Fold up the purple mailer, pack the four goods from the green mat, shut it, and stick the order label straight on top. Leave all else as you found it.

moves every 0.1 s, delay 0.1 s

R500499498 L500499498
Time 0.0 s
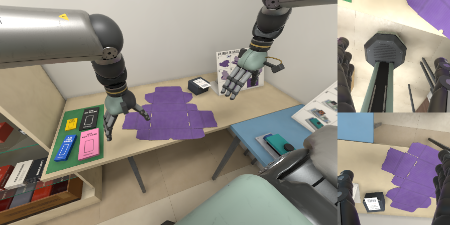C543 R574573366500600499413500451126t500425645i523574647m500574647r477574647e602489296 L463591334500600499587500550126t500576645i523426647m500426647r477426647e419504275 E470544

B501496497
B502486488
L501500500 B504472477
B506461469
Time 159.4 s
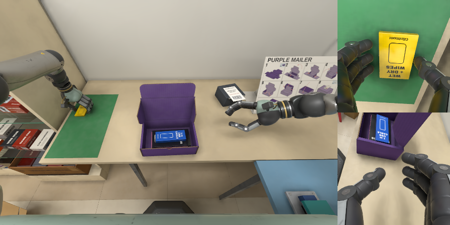C550 R564604334418553518493458590026t500478645i523521647m500521647r477521647e646550246 L376643380500600500400500496064t500542645i523460647m500460647r477460647e393546311 E500550

Lt500495500i500505500m500505500r500505500
hold
Lt500495500i500505500m500505500r500505500
Lt500495500i500505500m500505500r500505500
Lt500495500i500505500m500505500r500505500
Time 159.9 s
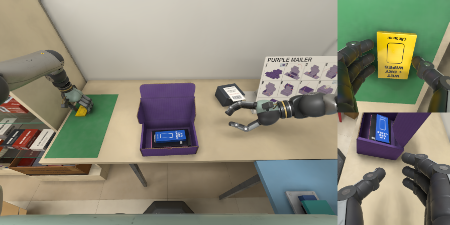C550 R563604334417553518493458590026t500478645i523521647m500521647r477521647e646550246 L376643380501600500400501496056t500537645i523462647m500462647r477463647e393546311 E500550

Lt500495500i500505500m500505500r500505500
Lt500495500i500505500m500505500r500505500
Lt500501500i500505500m500505500r500505500
Lt500499500i500501500m500501500r500501500
Lt500495499i500502499m500502499r500503499
L497502498t500490498i500504499m500504499r500505499
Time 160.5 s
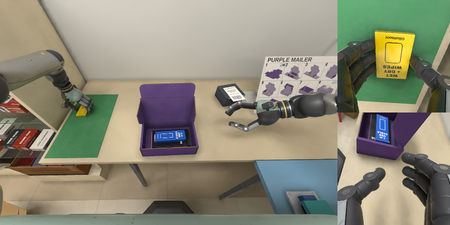C550 R563604334417553518493458590026t500478645i523521647m500521647r477521647e646550246 L376642380501600500400501496053t500535645i523464647m500464647r477464647e393546311 E500550

Lt500488497i500506499m500507499r500507499
L497499498i500507500
L497495498t500490498r500508499
L500486497500501500500m500507499
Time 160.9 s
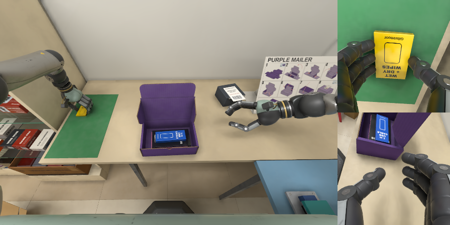C550 R564604334418553518493458590026t500478645i523521647m500521647r477521647e646550246 L375642379500600500400500496050t500532644i523464646m500464646r477464647e393545310 E500550

L505477494500503500500i500506499
L516478483500508500500
L527483472500513500500
L533488466500517500500
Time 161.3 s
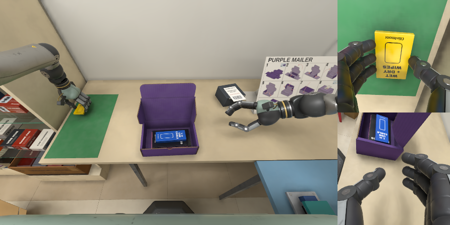C550 R564604334417553518493458590026t500478645i523521647m500521647r477521647e646550246 L380635375500600500400500505050t500532645i523465647m500465646r477465647e384538302 E500550

L537490464500519500500
L540490462500520500500
L539490462500519500500
L539491462499519500500
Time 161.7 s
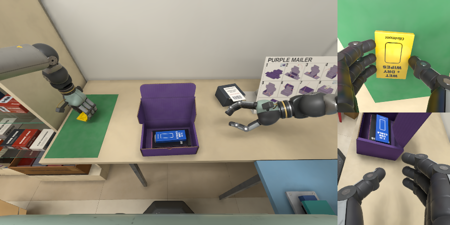C550 R564604334418553518493458590026t500478645i523521647m500521647r477521647e646550246 L397630360499600501406499533050t500532645i523465646m500465646r477465647e375534292 E500550

L539491462499519500500
L538491463499519499500
L538491462499520499500e499492495
L538491463499520500500
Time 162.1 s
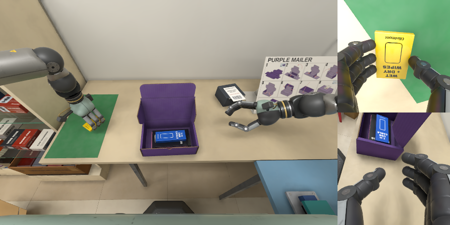C550 R564604334417553518493458590026t500478645i523521647m500521647r477521647e646551246 L414626344500600501419499559050t500532645i523465646m500465646r477465647e372531287 E500550

L539491463499519500500
L539491463499519500500
L538492465499519500500e510486509
L540492468499518499500e517479513
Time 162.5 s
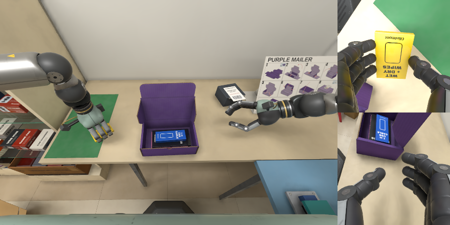C550 R564604334418553518493458590026t500478645i523521647m500521647r477521647e646550246 L431622328499600501440499580050t500532645i523465646m500465646r477465647e375527290 E500550

L542493471499517499500e523480518
L544494476499516500500e527485524
L545495482499515500500e533488528
L548497486499514499500e541490530
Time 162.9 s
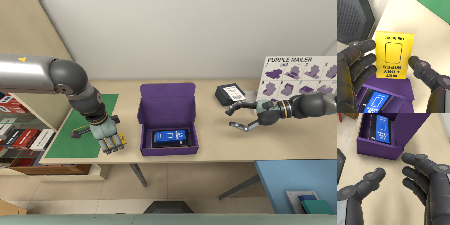C550 R564604334418553518493458590026t500478645i523521647m500521647r477521647e646550246 L450619317499600500462499593050t500532645i523465646m500465646r477465647e387519300 E500550

L548498491500512499500e543491528
L550499496500511499500e547493527
L551499499500511500500
L552500501500510500500
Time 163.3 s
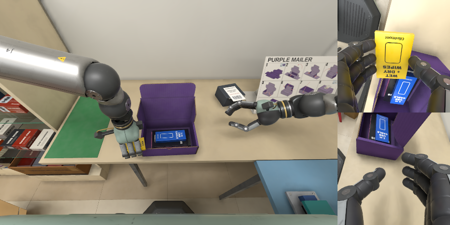C550 R564604334418553518493458590026t500478645i523521647m500521647r477521647e646550246 L471619314499600500480500598050t500532645i523465646m500465646r477465647e409516312 E500550

L552500503500510499500
L545501509500508499500
L538503516500506499500e538502509
L528505527500504499500
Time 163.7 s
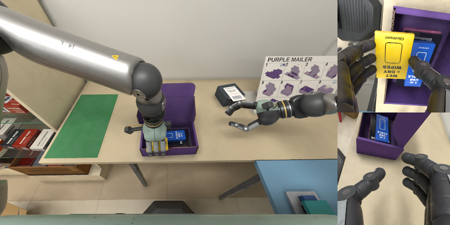C550 R563604334418553518493458590026t500478645i523521647m500521647r477521647e646550246 L493619317499600500493500600050t500532645i523465646m500465646r477465647e428516318 E500550

L518506532
L508504521
hold
L499498499
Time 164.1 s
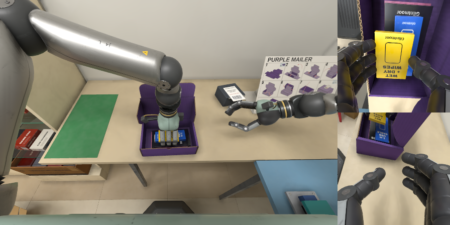C550 R563604334418553518493458591026t500478645i523521647m500521647r477521647e646550246 L500622327500600499496501600050t500532645i523465646m500465646r477465647e433518319 E500550

hold
hold
hold
L498500499
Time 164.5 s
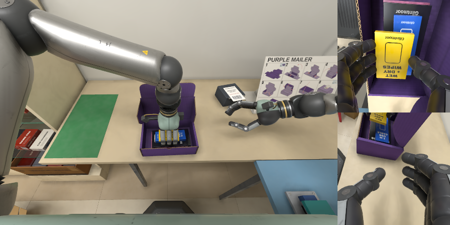C550 R563604334418553518493458590026t500478645i523521647m500521647r477521647e646550246 L500621328500600500496500600050t500532645i523465646m500465646r477465647e433518319 E500550

L498500499
hold
hold
L498508509
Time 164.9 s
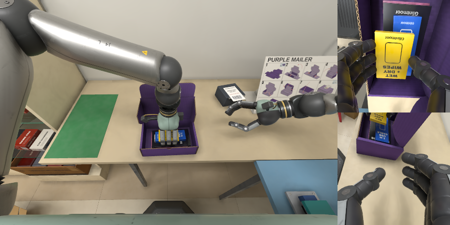C550 R563604334417553518493458590026t500478645i523521647m500521647r477521647e646550246 L500622328500600500496500600050t500532645i523465646m500465646r477465647e433518319 E500550

L498516518
L498519513
L499518504
L499514500
